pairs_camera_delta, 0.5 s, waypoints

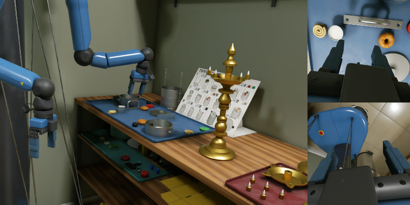R -399 168 1095, -9 97 23, -24 21 -95, 94. L -102 -54 1667, -29 88 39, 84 3 54, 58. Base. Camera 1308, 8 -97 -24

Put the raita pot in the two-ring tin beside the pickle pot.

R: position x=+0 y=+0 z=+0 | L: position x=-50 y=+26 z=-35 rotation rx=+8.8 ry=-18.2 rz=-5.5 | base forward=+0 left=+0 turn_left=+0.0
